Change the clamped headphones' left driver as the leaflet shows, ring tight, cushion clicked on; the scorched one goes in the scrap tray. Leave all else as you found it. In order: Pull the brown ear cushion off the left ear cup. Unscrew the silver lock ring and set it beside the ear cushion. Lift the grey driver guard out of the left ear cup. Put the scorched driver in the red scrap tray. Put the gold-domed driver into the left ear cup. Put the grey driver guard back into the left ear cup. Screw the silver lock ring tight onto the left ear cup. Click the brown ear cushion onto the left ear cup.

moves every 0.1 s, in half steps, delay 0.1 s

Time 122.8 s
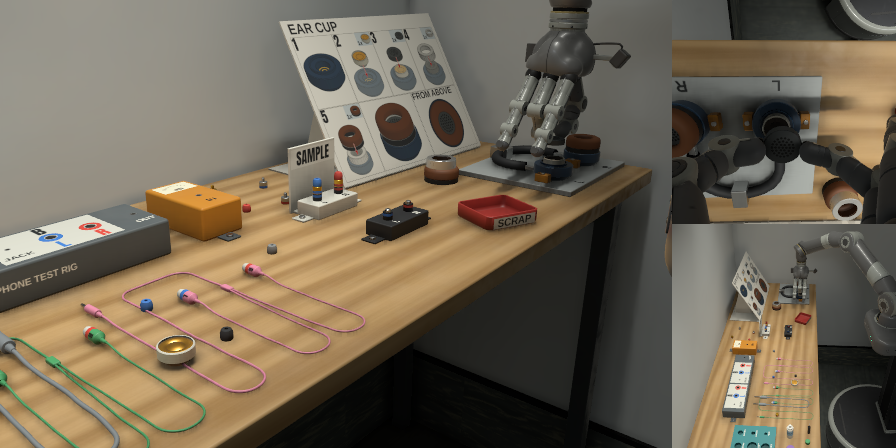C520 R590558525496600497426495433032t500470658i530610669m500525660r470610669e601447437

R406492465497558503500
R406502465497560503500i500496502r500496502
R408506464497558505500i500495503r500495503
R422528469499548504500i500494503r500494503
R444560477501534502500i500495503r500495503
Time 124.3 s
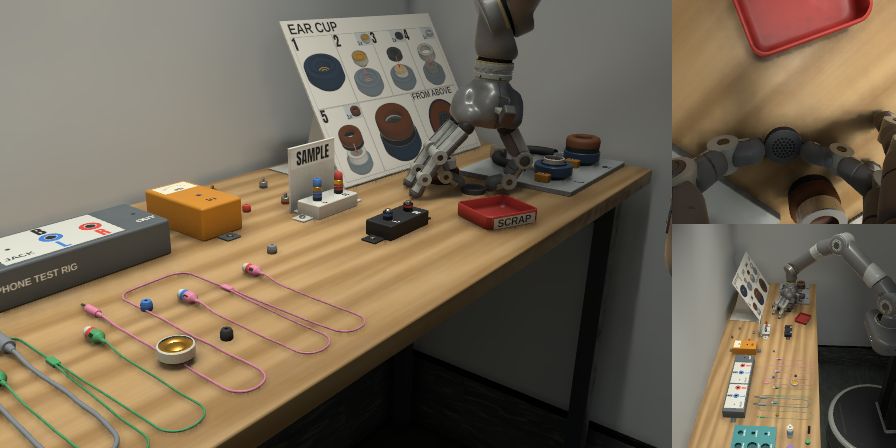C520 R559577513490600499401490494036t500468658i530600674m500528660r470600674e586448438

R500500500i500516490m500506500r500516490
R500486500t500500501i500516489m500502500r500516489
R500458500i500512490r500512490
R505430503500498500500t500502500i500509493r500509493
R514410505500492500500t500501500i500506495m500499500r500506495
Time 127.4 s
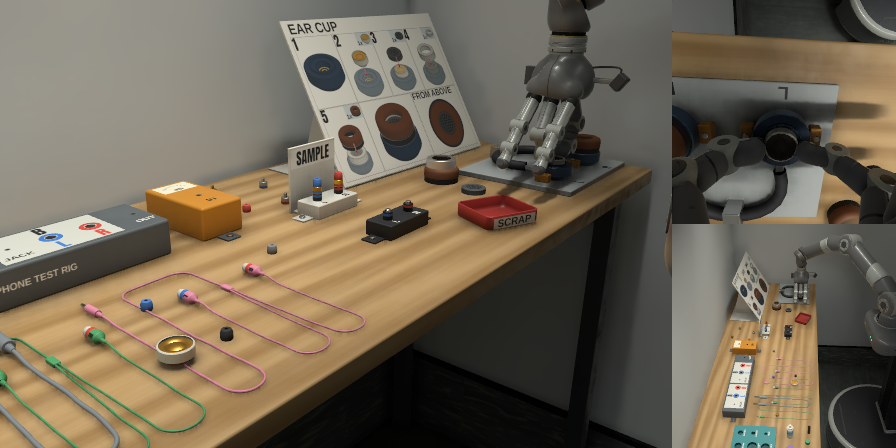C520 R595569527498600498435497424028t500471657i530621660m500522659r470621660e604455441

R500480500i500492506r500492506
R499464496i500492506m500495498r500492506
R496452491t500504499i500493505m500493498r500492505
R481452476t500505498i500492505m500492497r500492505
R462464450i500492505r500492505
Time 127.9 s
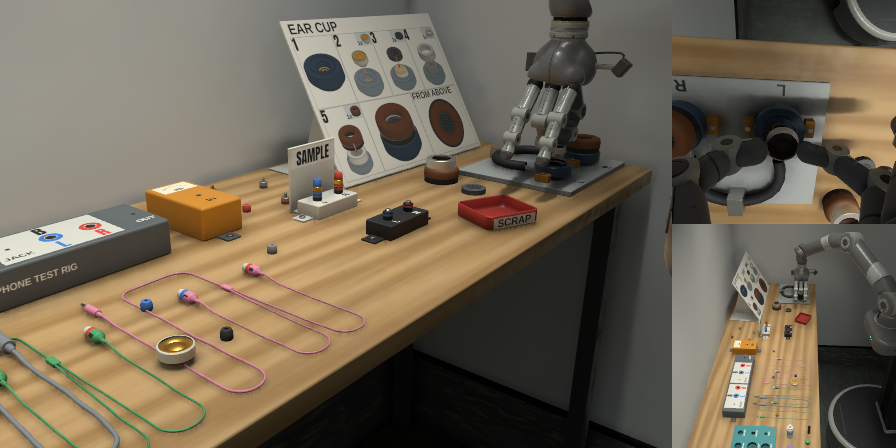C520 R594560525498600499435498424027t500472658i530611668m500522660r470610668e603447437

R448478429t500506498i500492505m500491496r500492504
R442490420499502498500i500492505r500492504
R440496421i500492504r500492504
R440498421500502500500
R441500418i500496502r500495503e485456465
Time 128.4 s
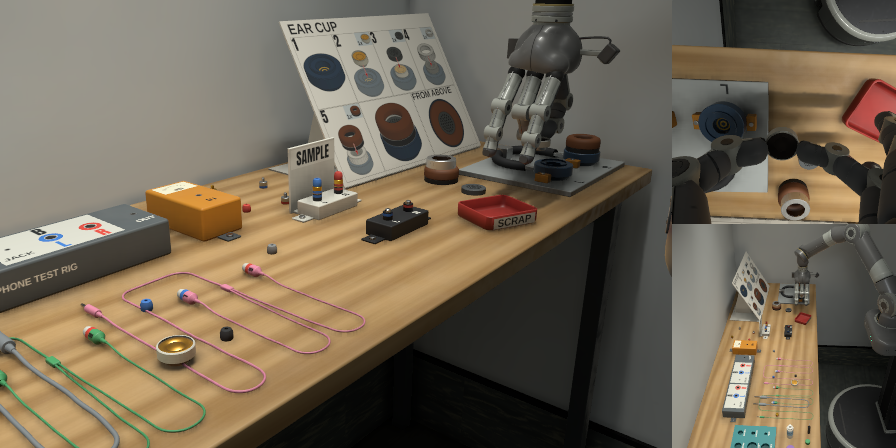C520 R578556503499600499433499425027t500472658i530598675m500522660r470597675e598430425

R439500419498502501500
R442500422
R442502422
R452508434i500498500
R467516455
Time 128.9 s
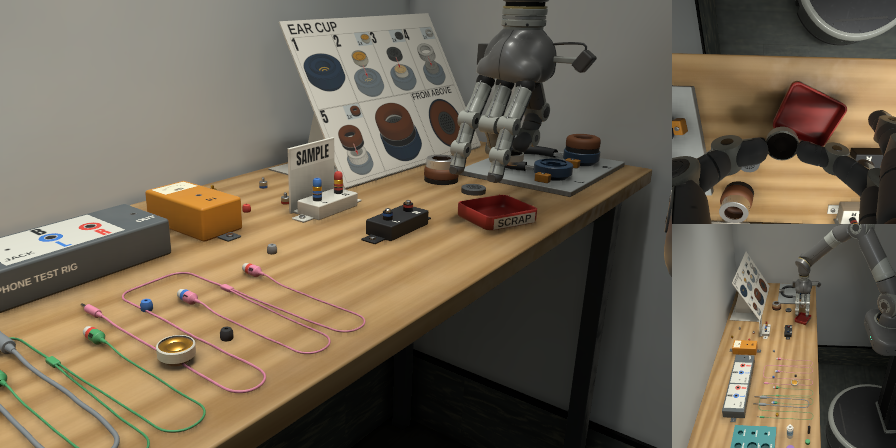C520 R563557483499600499433499426027t500472658i530596676m500522660r470595676e592420417

R481518476
R494510491
R499500498500502500500
R500498500
hold
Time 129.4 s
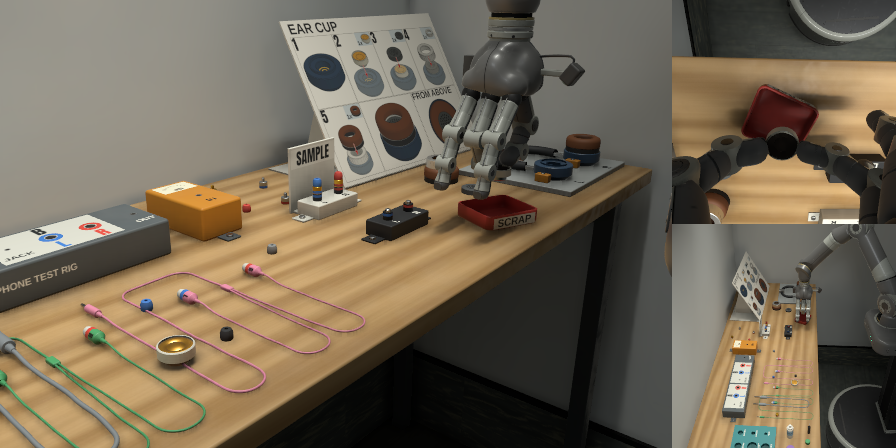C520 R560560478499600499432499427027t500472658i530594676m500522660r470594676e590420416

hold
R500520500
R501540502
R501550502
R500550500
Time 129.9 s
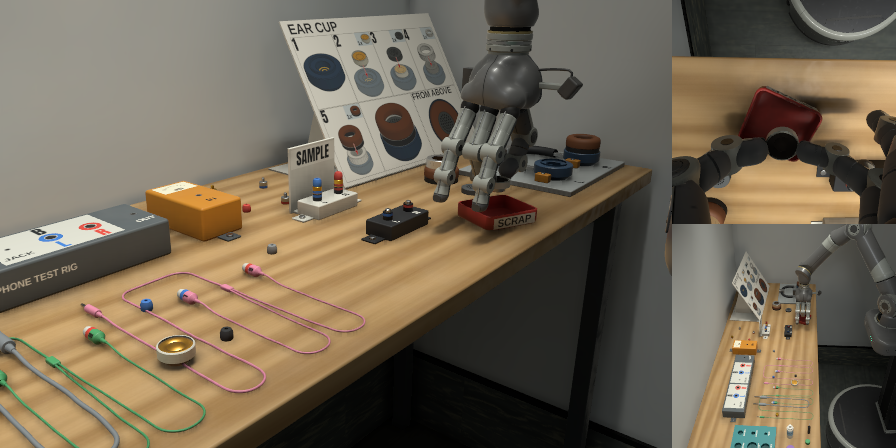C520 R560567479499600499432499427027t500472658i530594676m500522660r470594676e589424421

R501542498
R502528499t500504498m500493497
R501516502t500501499m500498499
Rt500499500m500501500
Rt500498500m500502500
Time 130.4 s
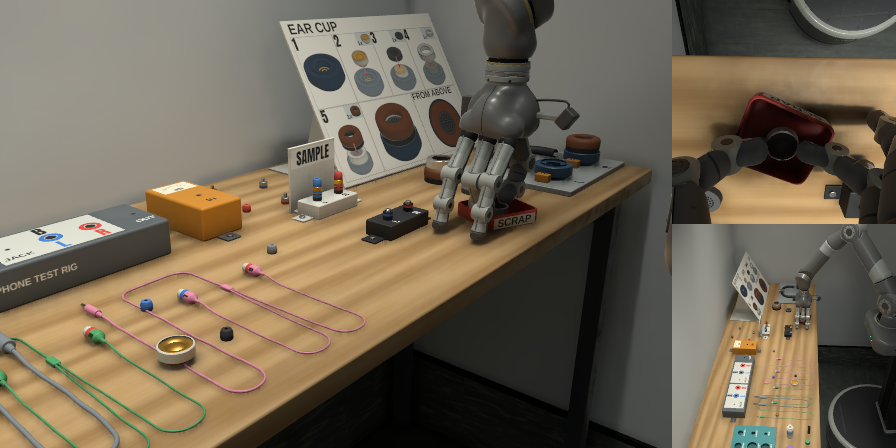C520 R560574479499600499432499427027t500472658i530594676m500523660r470594676e588428424

R499500498t500496500m500504500
Rt500497500i500510495m500505500r500510495
Rt500499500i500516491r500519490
R500496500i500521488m500502500r500520488
R500474500i500516490r500516489
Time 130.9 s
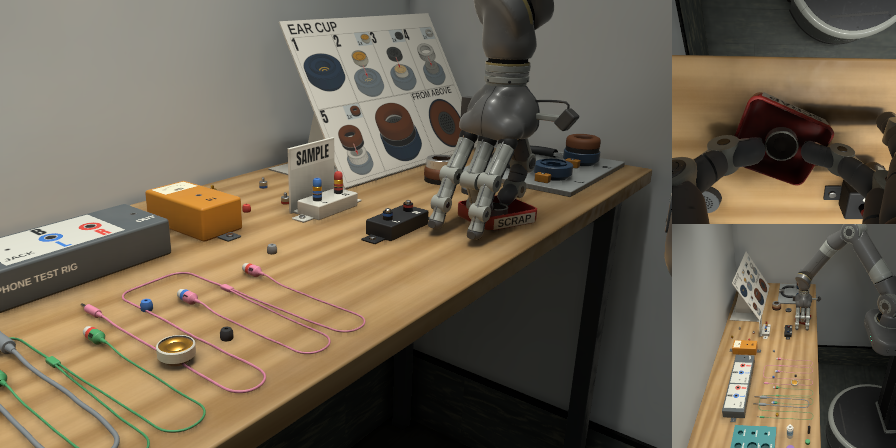C520 R560573479499600499432499427035t500470658i530612666m500528660r470613667e588428424

R498446499t500497500i500511493m500503500r500511491
R491424490500498500500t500496500i500509493m500505500r500509493
R479416476500496500500i500507494m500504500r500506495
R458430457498490501500i500505496
R439452442498486501500
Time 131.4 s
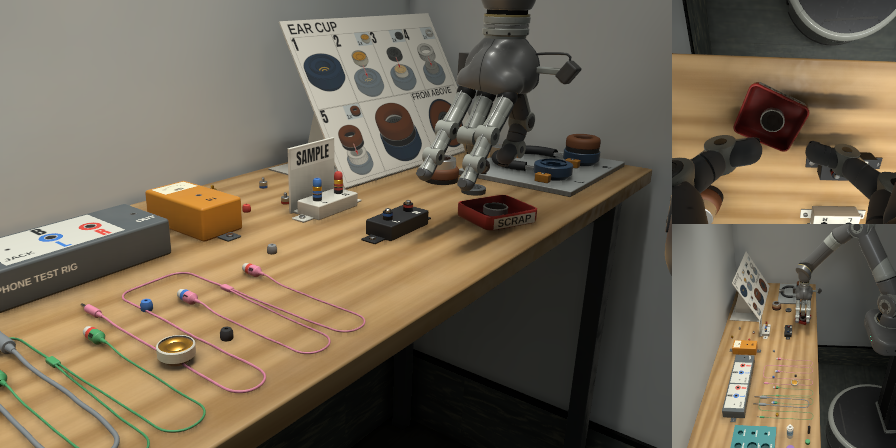C520 R553554472499600499436498423042t500466658i530625657m500532660r470622659e589416412

R430478431498482501500r500503497
R427494426498478501500
R425500427498476501500
R425500429496474501500
R427500426496472501500
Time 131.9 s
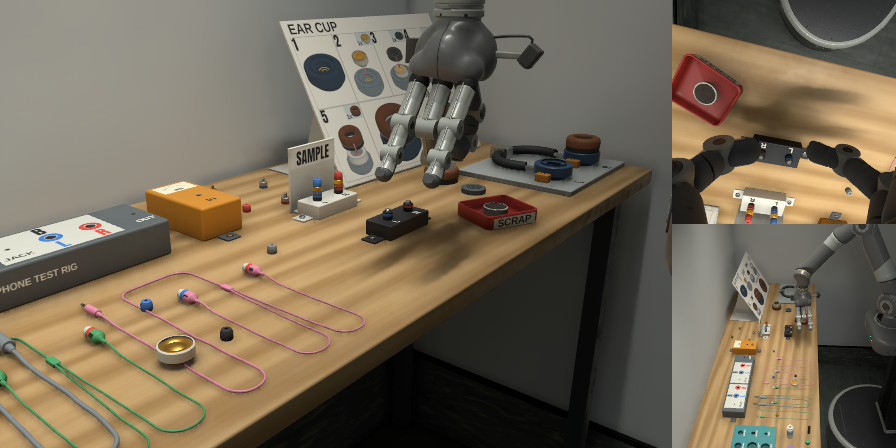C520 R534552453499600498453498412043t500466658i530625657m500532660r470622659e581412404

R427500426498472501500
R425500427498470501500
R425500427496468501500
R425500429496468501500
R427500426498470501500
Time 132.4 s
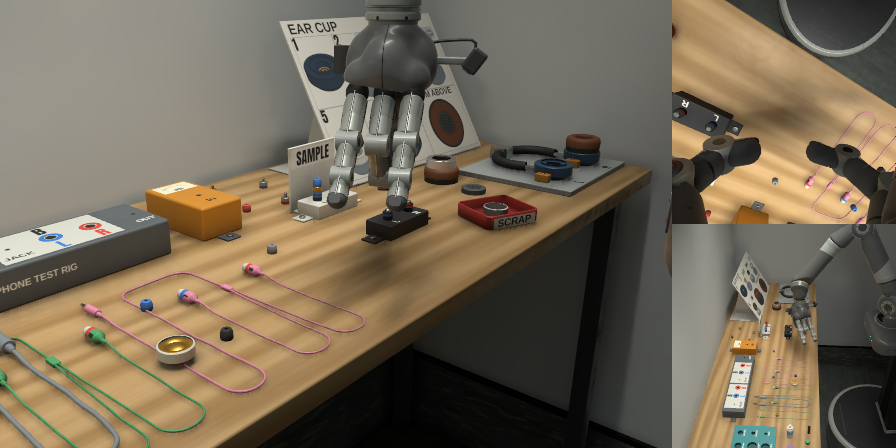C520 R512552431500600495484495401043t500466658i530625657m500532660r470622659e572411401

R425500427498470501500
R425500427498470501500
R425500429498470501500
R427500426496470501500
R425500427496472501500
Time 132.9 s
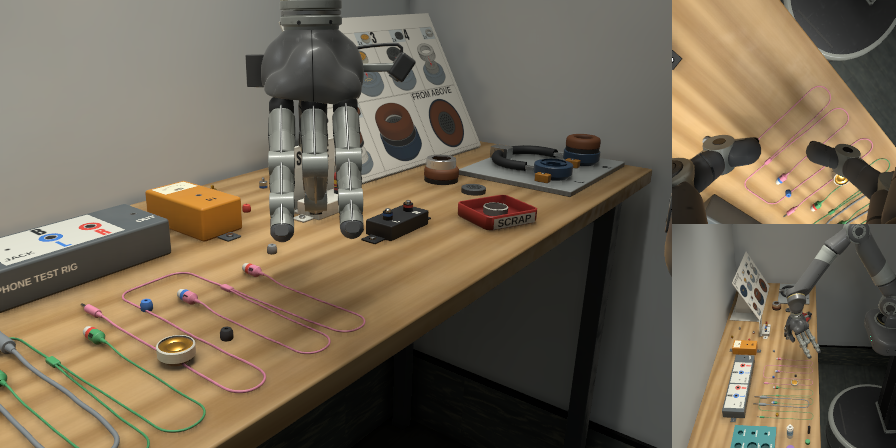C520 R491552410502600494513493401043t500466658i530625657m500532660r470622659e561414400

R427500428498474501500
R427500426498476501500
R425502427499478502500
R428514432498480501500
R436526436500482500500
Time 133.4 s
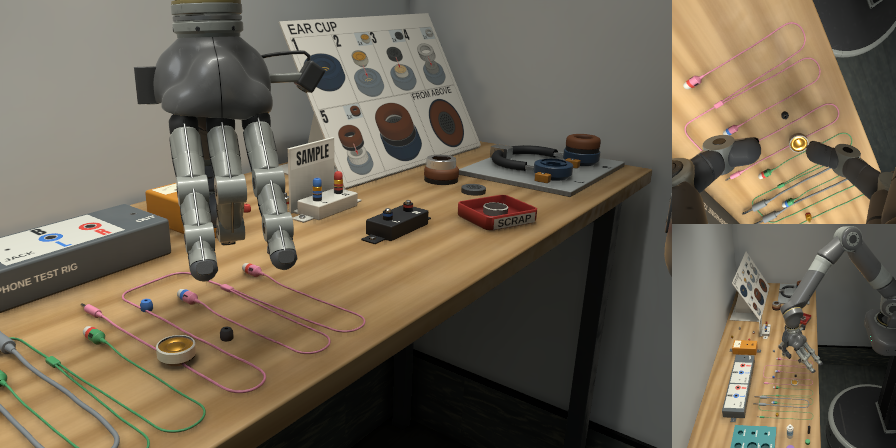C520 R472554392503600493533492406043t500466658i530625657m500532660r470622659e546421398

R457538455501488502500
R477540477
R494524493
hold
R502500499
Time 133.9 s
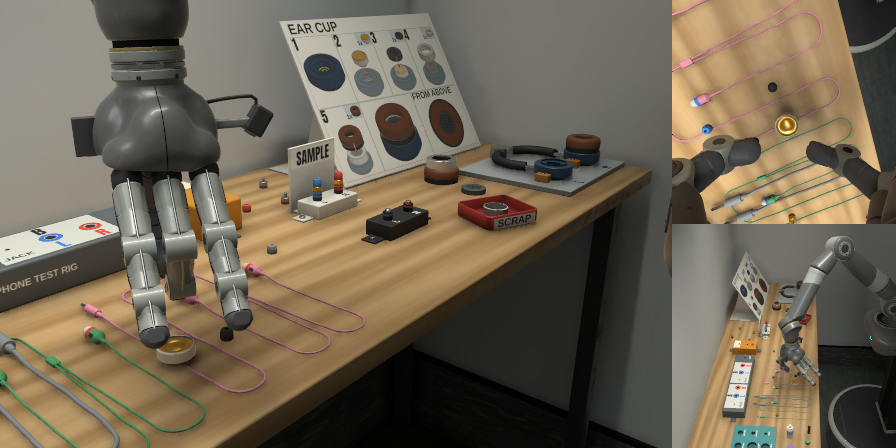C520 R466561385503600493538492408043t500466658i530625657m500532660r470622659e537426398

hold
R500504500
R500518492
R498536484
R498550486500498500500
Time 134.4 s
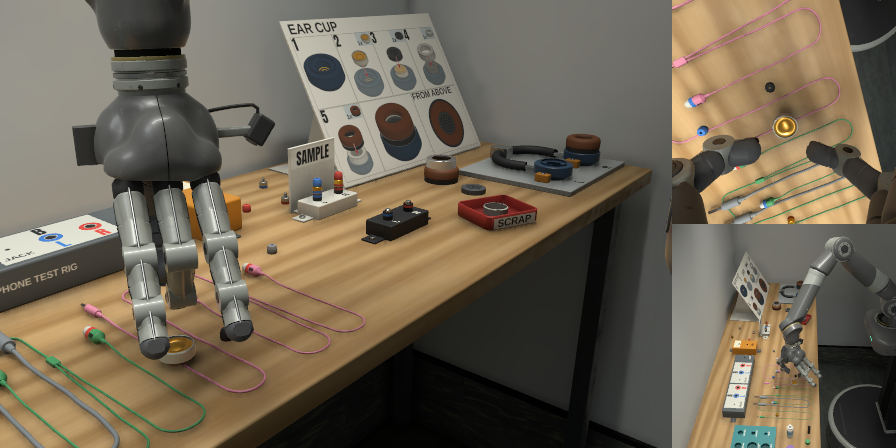C520 R466565383503600493538492408043t500466658i530625657m500532660r470622659e535429398

R500554494
R499544498
R500530500
R500516500
hold
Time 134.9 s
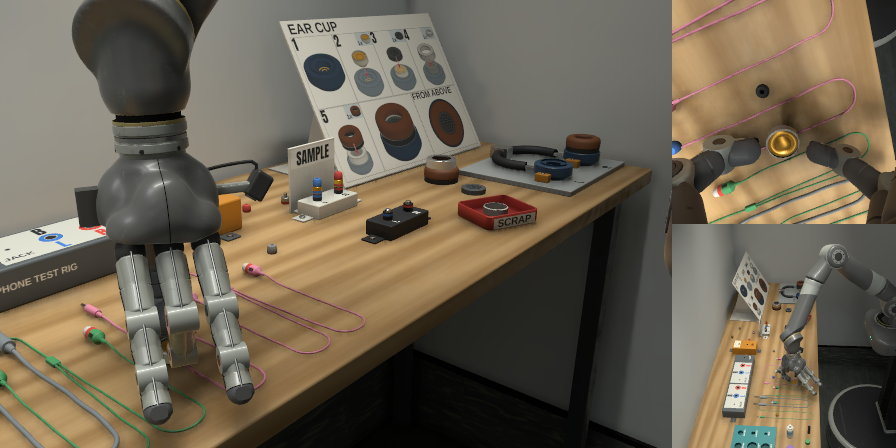C520 R466576382503600493538492408043t500466658i530625657m500532660r470622659e530434399

hold
hold
Rt500506500m500495500r500503498
hold
Rt500506500m500495500
Rt500504500m500495500
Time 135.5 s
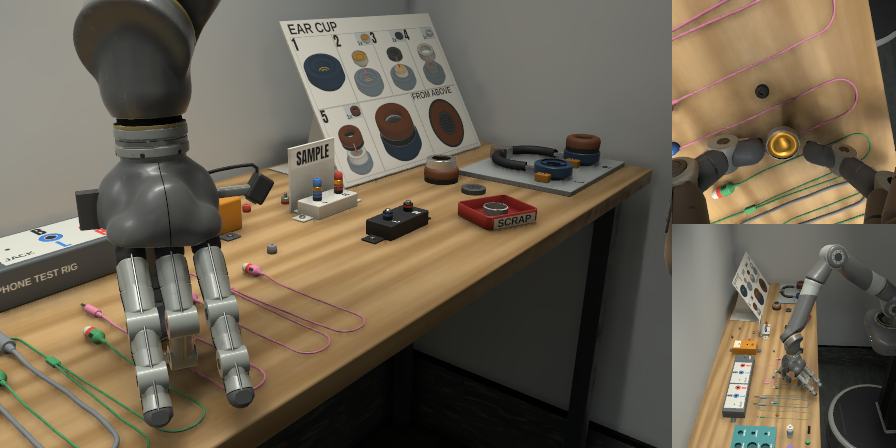C520 R466576382503600493538492408032t500471658i530625657m500527660r470624657e530434399

Rm500495500
Rt500502500m500495500
Rt500503500m500498500
Rt500500499m500497498r500499501
Rt500501498i500497503m500495497r500495505
Ri500494505r500493506
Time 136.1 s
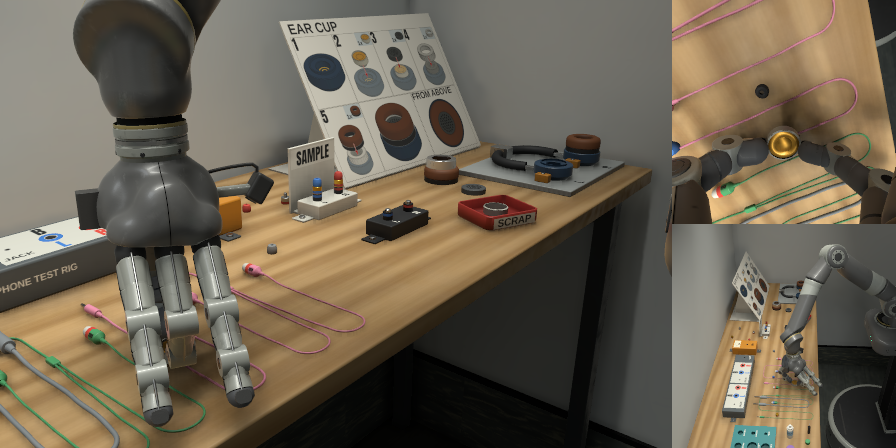C520 R466576382503600493538492408027t500472658i530624657m500523660r470624658e530434399

R502492499t500503499i500493506m500494498r500493506
R502476499t500504499i500493506r500493505
R501454502i500492506m500493498r500492506
R503434505t500505498i500493505m500492497r500492506
R515424519499502498500t500506498i500494504r500492505
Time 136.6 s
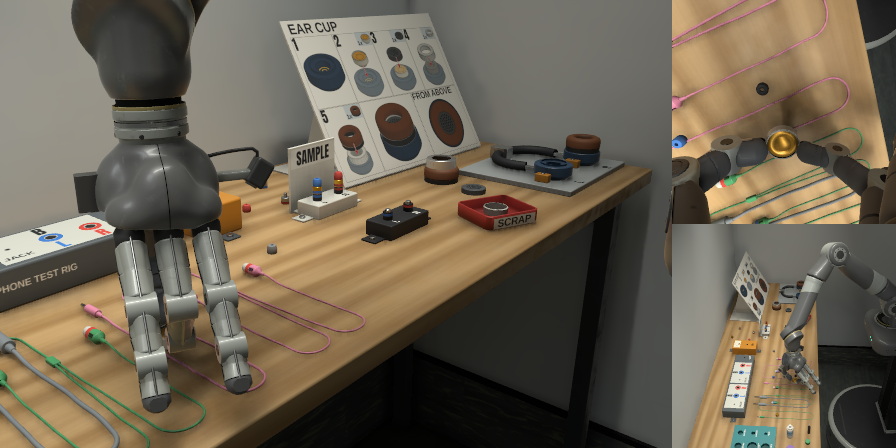C520 R466566383502600493538493408027t500472658i530612667m500522660r470612667e535429398

R532420535499504498500i500493505r500492505
R550436555500508500500i500492505r500494504
R566464571500510500500i500494504r500493504
R570486579498512499500i500498501m500491496
R571496583499516498500i500498501r500497501
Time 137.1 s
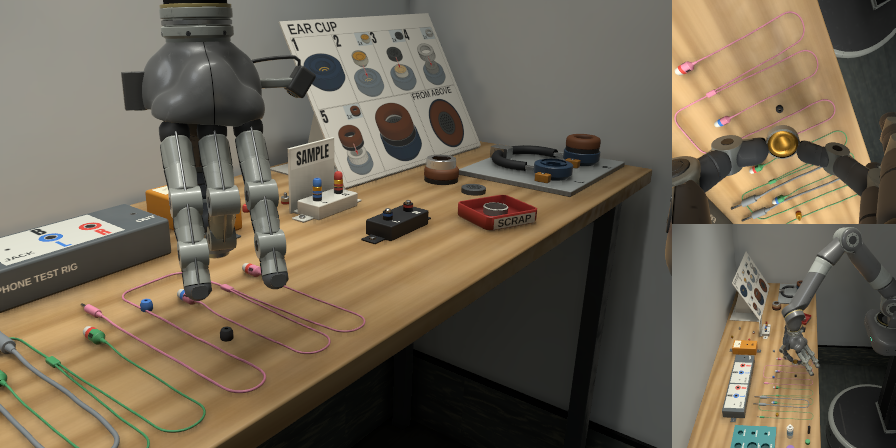C520 R478552396502600493532493406027t500473658i530604672m500523660r470602673e553417400

R573500582499516498500t500505498i500499500m500492497r500497501
R575500580500516500500t500503499m500495498
R573500582502518499500i500501499r500501499
R573500582501518498500r500505497
R573500580499520498500i500502499m500496498r500506497
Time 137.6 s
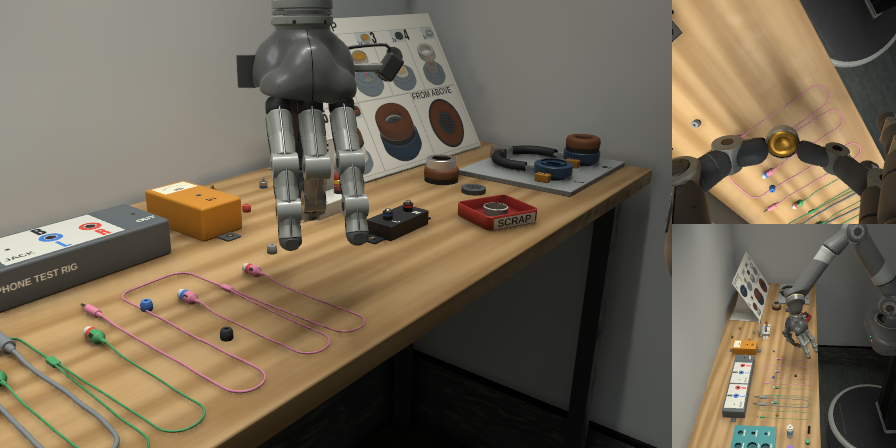C520 R499552419501600493517493402027t500473658i530603672m500523661r470599674e567414403

R573500582502520499500i500502498r500506497
R573500582502520499500
R573500580502522499500
R573500580502522499500i500502499r500502499
R575500582502522499500
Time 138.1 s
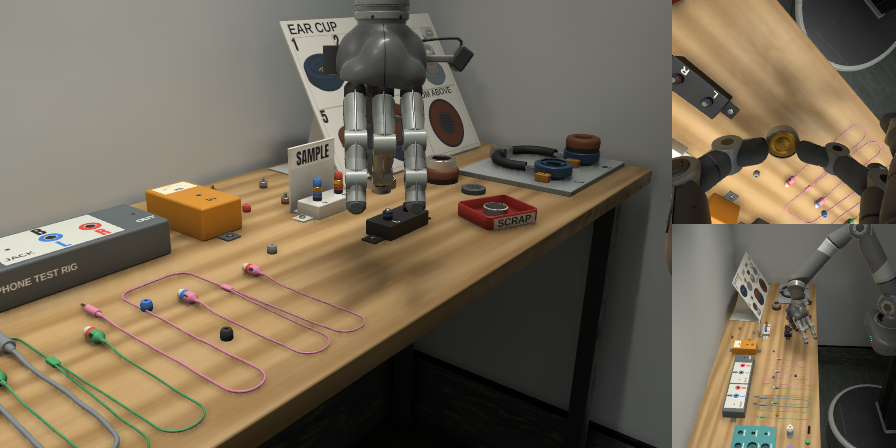C520 R519552442499600494496494400027t500473658i530605671m500523661r470606671e578414407

R573500582502522499500
R573500582501522498500
R571500581501522498500
R573500580502522499500
R573500580502522499500
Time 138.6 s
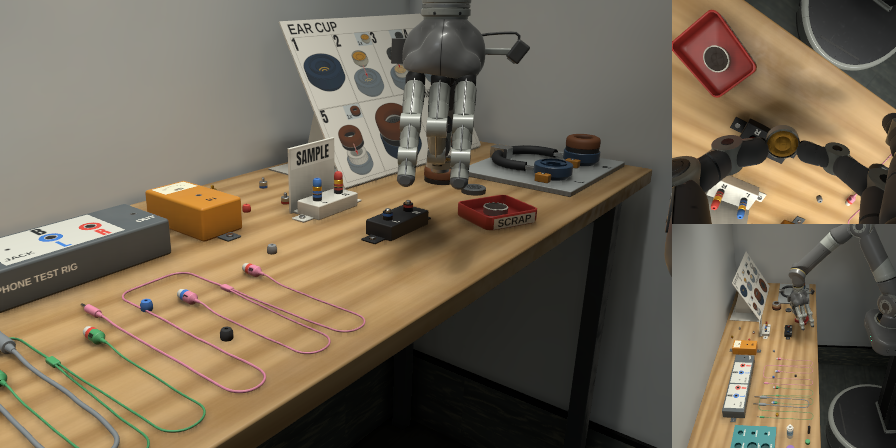C520 R540552465499600494475494403027t500473658i530607670m500523661r470607670e587417413

R573500580502522499500
R573500582502520499500
R573500580502520499500m500495498
R573500580502520499500
R573500580502518499500r500499500
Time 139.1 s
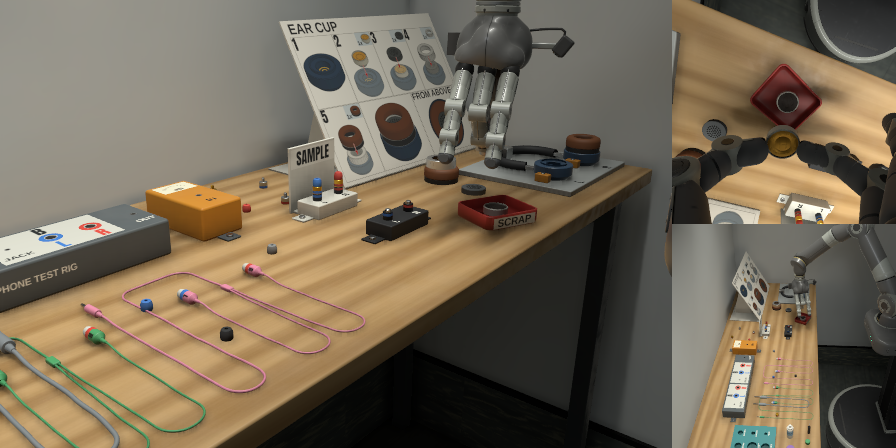C520 R562552490498600496454495411027t500473658i530607670m500523661r470607670e595424421

R573500580502518499500
R573500580502518499500
R573500580502516499500
R573500582502514499500t500503498i500499501
R571508581501514498500t500504498i500497502m500494497r500497502
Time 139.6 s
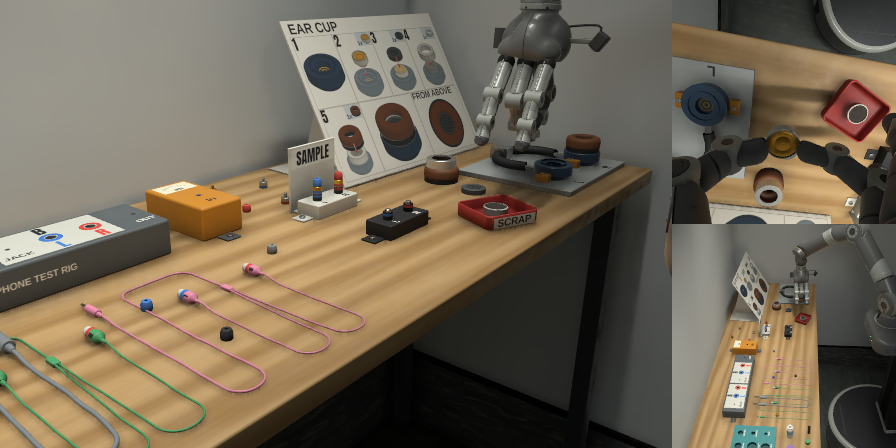C520 R583552513497600496441495420027t500473658i530607670m500523661r470606670e601436430

R568520577501512498500t500503498i500495503m500495498r500496503
R555532560502508499500t500504498m500494497r500495503
R534542536502506499500i500495502m500493497r500495503
R515536517t500505498i500495502m500492497r500496502
Ri500495502r500495502
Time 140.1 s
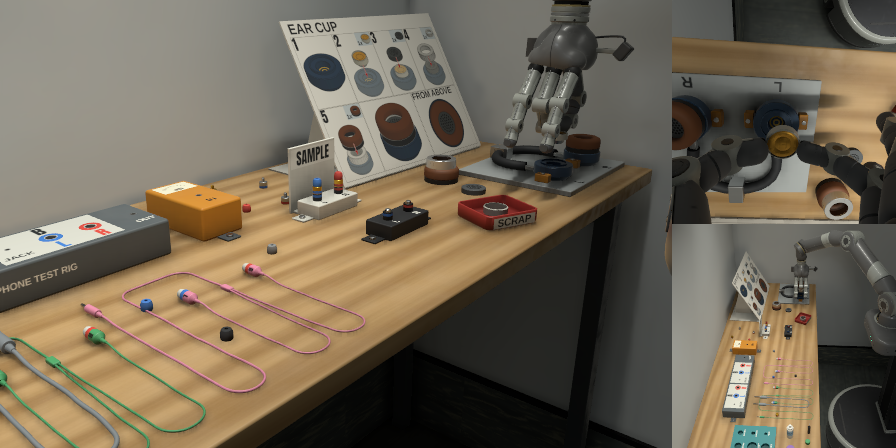C520 R595561527497600496435495424027t500473658i530599674m500523661r470600674e604452439

R500502500i500496502
Rt500503499i500498501m500495498
Ri500504499m500496498r500504498
R498508501i500507497r500507497
R498520501i500507496r500508496
